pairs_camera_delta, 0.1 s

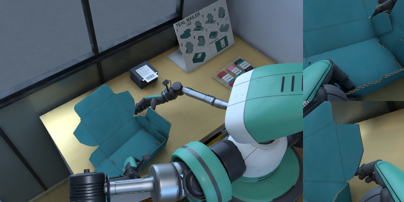R -45 68 1403, -48 85 -21, -78 -30 55, 96, tips 16 -10 124, 21 103 125, 4 104 125, -13 104 122, -28 103 103. L -39 290 1273, 50 29 81, 65 50 -58, 0, tips 18 -40 123, 17 -52 125, 5 -53 123, -12 -54 120, -27 -56 108. Base. Camera 1205, 0 -62 -78

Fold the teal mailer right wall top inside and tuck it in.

R: position x=+7 y=+0 z=-17 rotation rx=+6.6 ry=-2.9 rz=+3.4 thumb thumb_x=+2 thumb_y=-1 thumb_z=+0 index index_x=+0 index_y=+0 index_z=+0 middle middle_x=+0 middle_y=+0 middle_z=+0 ring ring_x=+0 ring_y=+0 ring_z=+0 little little_x=+0 little_y=+1 little_z=+0 | L: position x=+0 y=+1 z=+2 rotation rx=-1.5 ry=+1.0 rz=-1.1 grip=+1 thumb thumb_x=+3 thumb_y=-31 thumb_z=-16 index index_x=+2 index_y=+15 index_z=-7 middle middle_x=+0 middle_y=+6 middle_z=-3 ring ring_x=+0 ring_y=+2 ring_z=-1 little little_x=+0 little_y=+1 little_z=+0 | base forward=+0 left=+0 turn_left=+0.0
